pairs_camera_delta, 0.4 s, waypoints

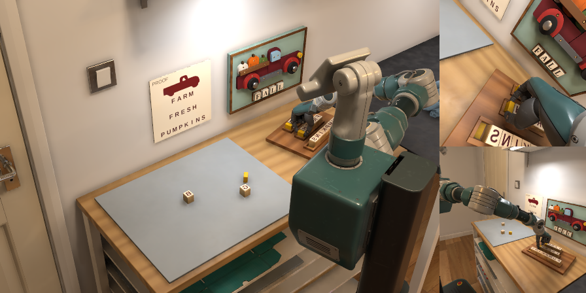R 291 -55 2035, 1 81 59, -77 -38 52, 13, tips 15 26 124, 15 65 125, 6 45 62, -10 43 56, -22 42 51. Base. Camera 1220, 0 -80 -60

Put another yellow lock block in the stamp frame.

position x=+0 y=+1 z=+1 rotation rx=-0.1 ry=+0.0 rz=-0.1 grip=+9 thumb thumb_x=+0 thumb_y=-6 thumb_z=+0 index index_x=+0 index_y=+7 index_z=+0 middle middle_x=+0 middle_y=+0 middle_z=+3 ring ring_x=+0 ring_y=-1 ring_z=+2 little little_x=+0 little_y=-1 little_z=+2 | base forward=+0 left=+0 turn_left=+0.0
